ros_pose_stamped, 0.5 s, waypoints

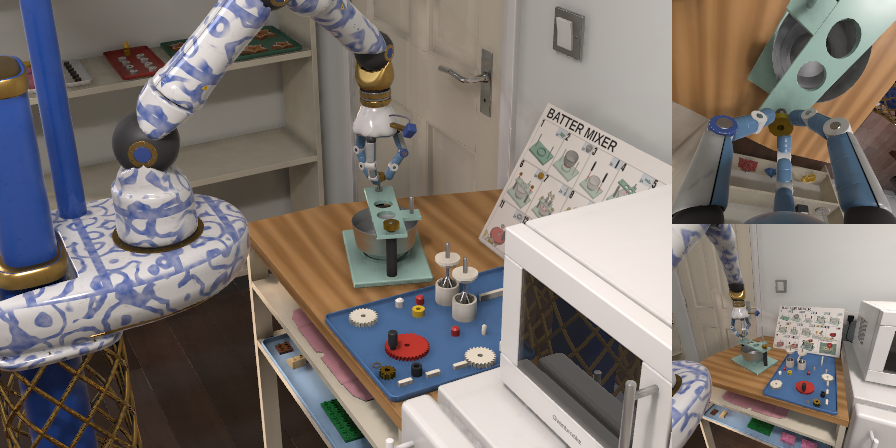R 517 54 944, 1 -1 -100, -98 21 -1, 23, tips 0 -20 146, 13 8 146, -20 12 147. Base. Camera -266 -1564 1753, 35 82 -45, 91 -41 -4
pose: {position: {x: 0.5169, y: 0.0535, z: 0.9439}, orientation: {x: 0.629, y: -0.777, z: 0.006, w: 0.001}}
gripper: {position: 0.0226}
thumb: {thumb_x: 0.0000, thumb_y: -0.0201, thumb_z: 0.1464}
index: {index_x: 0.0130, index_y: 0.0076, index_z: 0.1462}
middle: {middle_x: -0.0196, middle_y: 0.0115, middle_z: 0.1465}
base: {forward: 0.0000, left: 0.0000, turn_left: 0.000}

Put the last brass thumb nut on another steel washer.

pose: {position: {x: 0.5172, y: 0.0534, z: 0.9386}, orientation: {x: 0.629, y: -0.778, z: 0.006, w: 0.001}}
gripper: {position: 0.0075}
thumb: {thumb_x: -0.0010, thumb_y: -0.0118, thumb_z: 0.1431}
index: {index_x: 0.0037, index_y: 0.0034, index_z: 0.1418}
middle: {middle_x: -0.0064, middle_y: 0.0029, middle_z: 0.1403}
